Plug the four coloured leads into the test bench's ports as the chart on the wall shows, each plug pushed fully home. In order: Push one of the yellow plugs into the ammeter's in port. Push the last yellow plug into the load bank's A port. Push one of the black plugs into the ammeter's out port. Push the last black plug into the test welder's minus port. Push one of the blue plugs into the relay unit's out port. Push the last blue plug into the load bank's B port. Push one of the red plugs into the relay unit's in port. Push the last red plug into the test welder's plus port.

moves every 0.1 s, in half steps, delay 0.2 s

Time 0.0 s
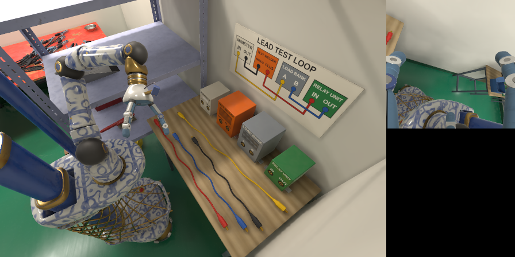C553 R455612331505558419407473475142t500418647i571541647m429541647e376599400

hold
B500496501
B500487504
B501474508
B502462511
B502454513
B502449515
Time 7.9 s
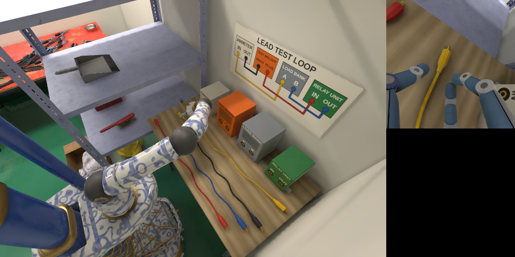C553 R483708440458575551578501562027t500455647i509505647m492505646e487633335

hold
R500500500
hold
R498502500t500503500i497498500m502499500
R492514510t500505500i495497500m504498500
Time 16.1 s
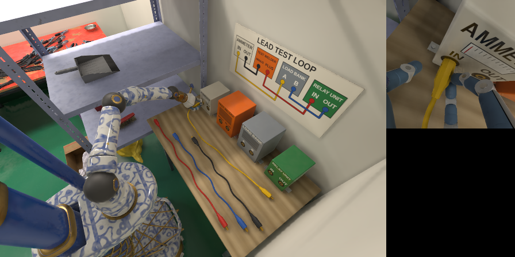C553 R500711459557574535552500414033t500445645i509505647m492505646e410633385

Rt500505500m500499500
hold
hold
R489478490m501499500
R480456478
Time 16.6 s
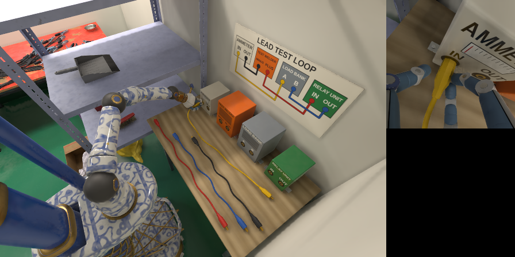C553 R500711459557574535552500414026t500458646i508505647m491505647e410633385

R480440460500506500500
R488440443498514500500t500499500
R511454425498522500500t500498501
R533472414500526500500
R546486411500530500500t500498500m499500500
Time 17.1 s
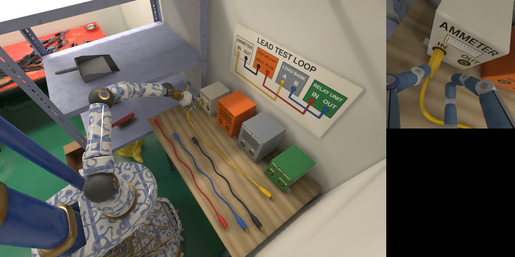C553 R497698446560575530544500410025t500457646i508505647m492505647e402621380

R550494410498530499500t500499500
R552496411498530499500
R554498411498530500500
R552498411500530500500
R553498413500530500500
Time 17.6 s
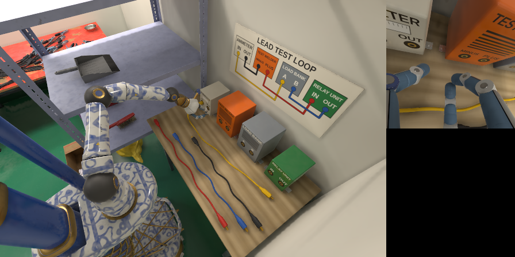C553 R511696421565575512518500402027t500455647i508505647m491505647e403619379

R553498413498530500500
R553500413498528500500
R553500413500528498500
R553500413500530498500
R553498413500530500500
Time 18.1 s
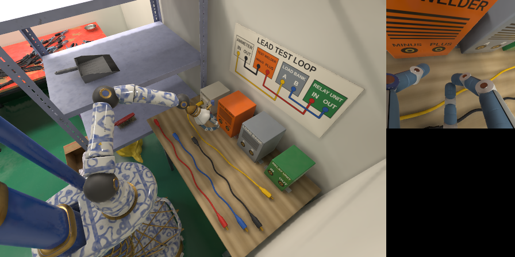C553 R525696396566575494491500400027t500455647i508505647m491505647e410621381

R553498413500528500500
R553498413498528500500
R553498415498528500500
R553500415500528500500
R553500413500530500500
